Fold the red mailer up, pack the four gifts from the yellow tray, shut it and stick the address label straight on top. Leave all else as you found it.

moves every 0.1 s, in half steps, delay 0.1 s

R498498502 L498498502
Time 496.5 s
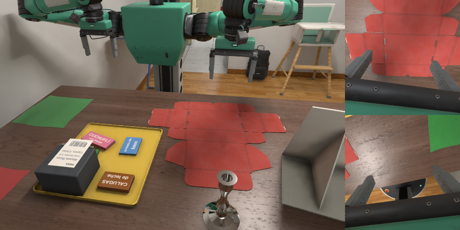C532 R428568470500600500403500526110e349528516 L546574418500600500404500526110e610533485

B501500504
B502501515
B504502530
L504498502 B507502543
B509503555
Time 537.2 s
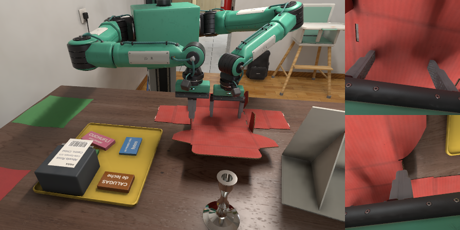C532 R515608418499600491401500513000e424556441 L551625441500600499401500514100e619541499

R508490549484500503500e506480501
R507498551486500503500e508486501
R507504551488500501500
R507514551
R506522549502500500500
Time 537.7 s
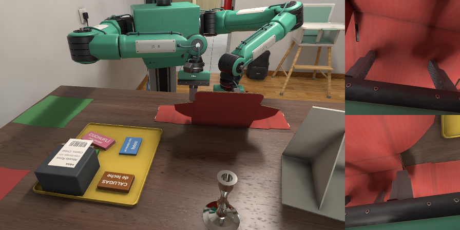C532 R517605431497597476401501513000e426551441 L551625441500600499401500514100e619541499

R504528545510500499500
R503532534514500499500
R501526516510500499500
R500520504
hold
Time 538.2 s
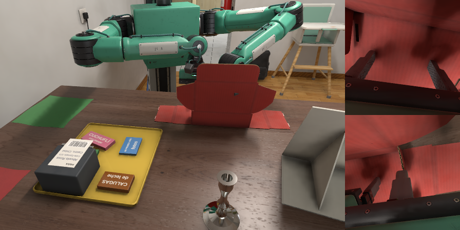C532 R518608440498598482401501513000e427554441 L551625441500600499401500514100e619541499

hold
R498504498
R498492498504500500500
R499476494514500497500
R497462486524502496500
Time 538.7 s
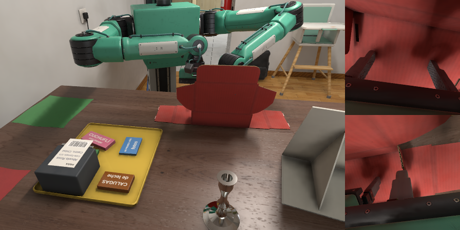C532 R518607440498599484401500513000e427553441 L551625441500600499401500514100e619541499

R494464459524502496500
R490476435516500497500e496498500
R487488421508500499500e500494500
R487500417
R488520431
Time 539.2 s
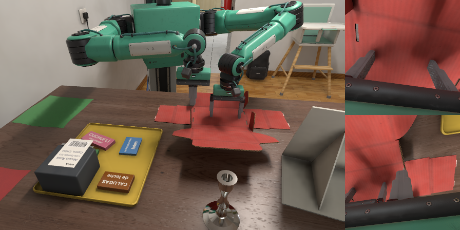C532 R516600424500600500401500514000e425553441 L551625441500600499401500514100e619541499

R492536455
R496546482
R500544504
R501526508
R501508508
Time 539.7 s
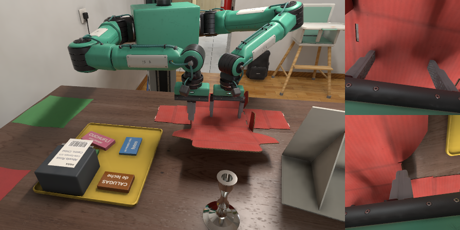C532 R515609416501600499401501514000e425558441 L551625441500600499401500514100e619541499

R504498522490500503500
R505488537480500504500
R508486547478500504500e498474502
R508492549482500502500
R507498551484500503500
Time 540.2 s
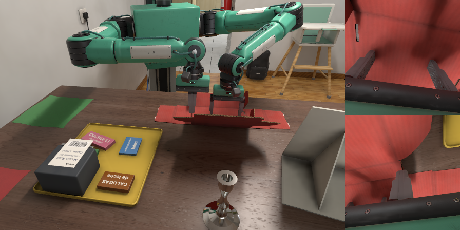C532 R516606423498599485401500514000e424554441 L551625441500600499401500514100e619541499

R507504551486500503500
R507512553
R507518551
R506524545508500499500
R505526539514500499500
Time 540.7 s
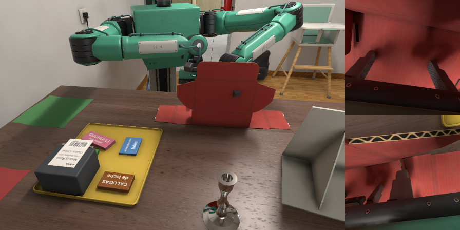C532 R518607436497597477401500514000e427552441 L551625441500600499401500514100e619541499

R502518522510500499500
R501516514
R499514508
hold
L500516504
L498504502
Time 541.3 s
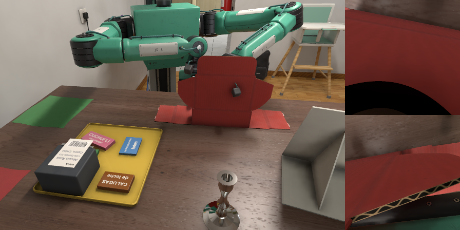C532 R518609439498598482401501514000e427554441 L551625441500600499401500514100e619541499

L502488502
L519454514500500500500
L538420525498506500500e534462545
L540412530496524502500e537458554
L530420529492540499500
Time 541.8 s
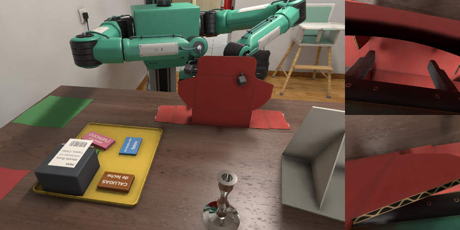C532 R518609440498598482401500514000e427554441 L556613444500600498402500518100e623537505

L524436526492552497500
L524452524492560497500
L526470524494564497500
L526488522494564495500e523504534
L526500520495562493500
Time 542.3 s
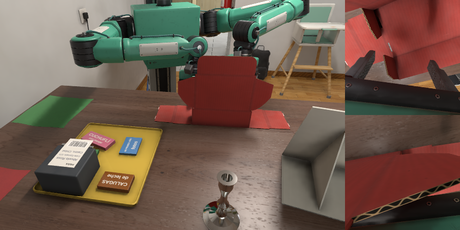C532 R518609440498598482401500514000e427554441 L564600451499600491425505566100e632533518

L526502520497562492500
L524502520497562494500
L524502520497562494500
L526502520497562494500e519510534
L524504520495562493500e517508534
